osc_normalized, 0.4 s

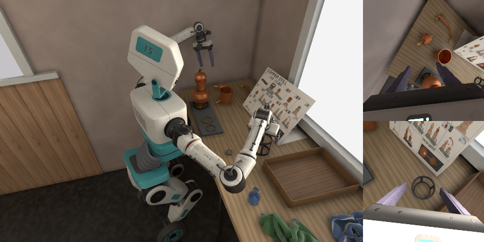R 456 -369 107, 45 22 -87, 44 -90 0, 113. L 553 285 241, 13 -19 -97, 38 -89 23, 85. Base. Camera -290 -911 914, 35 70 -62, 87 -50 -6

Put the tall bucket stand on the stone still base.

[0.058, 0.032, -0.112, 0.000, 0.000, 0.000, -0.76, 0.000, 0.000, 0.000, 0.000, 0.000, 0.000, -0.33, 0.000, 0.000, 0.000]
